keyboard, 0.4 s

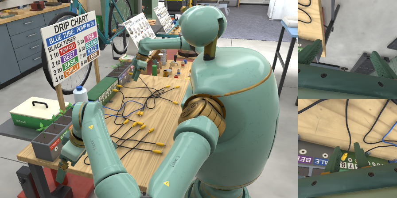R -96 599 1321, -35 93 -12, 34 1 -94, 30. L -242 526 540, -40 90 14, -31 1 -95, 110. Base. Camera 692, -1 49 87, 100 2 0

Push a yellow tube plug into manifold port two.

R> d15 f4 s110 i1 q23 l1
